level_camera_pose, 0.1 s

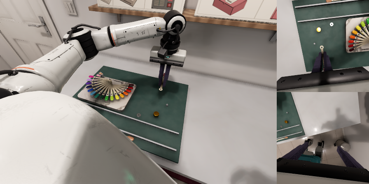R 286 200 1, 0 100 0, 73 0 -69, 128. L 113 387 429, 0 100 0, -95 0 31, 8. Base. Camera 501, 0 72 69, 100 0 0
R571550250500600500573500431128 L528597357500600500405500531008 B500500500

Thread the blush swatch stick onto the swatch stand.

L528597358500600500405500531000 B500500531
